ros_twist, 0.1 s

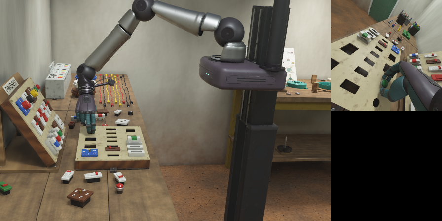R 578 -47 57, -4 -1 -100, 1 100 -1, 23, tips 15 25 125, 24 63 126, 7 63 125, -10 43 55, -22 42 51. Base. Camera 549 1355 559, -18 -94 -28, -98 17 6

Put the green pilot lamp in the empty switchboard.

twist: {linear: {x: 0.001, y: 0.004, z: 0.117}, angular: {x: 0.07, y: -0.04, z: 0.00}}
gripper: {position: 0.030}
thumb: {thumb_x: 0.000, thumb_y: 0.000, thumb_z: 0.000}
index: {index_x: 0.000, index_y: 0.000, index_z: 0.000}
middle: {middle_x: 0.000, middle_y: 0.000, middle_z: 0.000}
ring: {ring_x: 0.000, ring_y: 0.000, ring_z: 0.000}
little: {little_x: 0.000, little_y: 0.000, little_z: 0.000}
cmd_vel: {linear: {x: 0.000, y: 0.000}, angular: {z: 0.00}}
